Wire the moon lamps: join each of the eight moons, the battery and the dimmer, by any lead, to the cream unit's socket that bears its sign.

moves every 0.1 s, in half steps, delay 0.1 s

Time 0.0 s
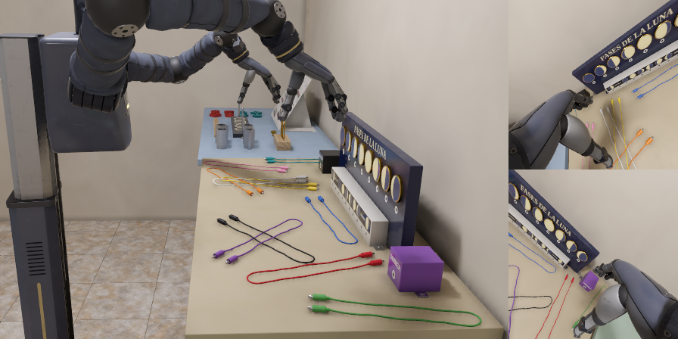C517 R529548514500600500598500522096t515488623i521606624m504606625r487607622l472604602e446496454 L504563647500600500402500478096t515512623i521394624m504394625r487393622l472396602e434547700

hold
Lm500502500
Li498500500m500519499r500511501l500502501
Li496500500m500544485r500542494l502524507
Li495500500m501555462r502563467l506554496
Lm502541456r503551448l507561468
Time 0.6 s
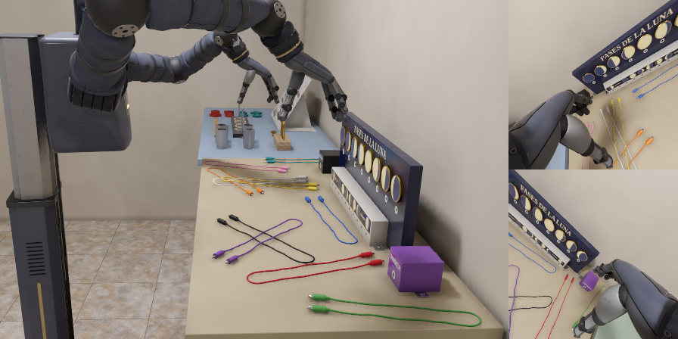C517 R529548514500600500598500522096t515488623i521606624m504606625r487607622l472604602e446496454 L504563647500600500402500478086t515512623i518395624m504428617r487423620l473411608e434547700

Li498500500m502518469l504537454
Lm501504487l502511463
Lm500501494l500500484
Lm500500495r500499495l501500495
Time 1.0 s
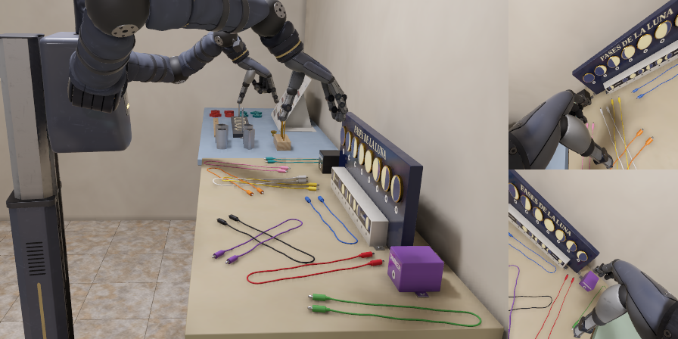C517 R529548514500600500598500522096t515488623i521606624m504606625r487607622l472604602e446496454 L504563647500600500402500478072t515512623i515395624m506456578r490461571l479461563e434547700

Rm500498500 Lm500500497l500500498
Ri498500500m500481499r500489501l500498501
Ri496500500m500456485r500458494l502476507
Ri495500500m502445462r502437467l506446496
